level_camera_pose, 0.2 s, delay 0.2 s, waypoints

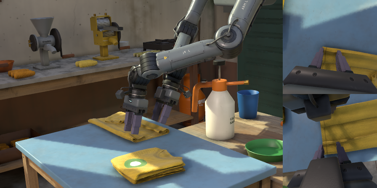R 41 499 1574, -38 89 -26, -56 0 83, 41. L -66 511 1503, -21 97 -15, -57 0 82, 40. Base. Camera 1337, -1 24 97, 100 6 0
R510625644462589474444500583041 L483628626479597485443500582040 B500500500

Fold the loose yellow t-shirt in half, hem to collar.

R511628643462589474443500582041 L483628626478596485444501583040
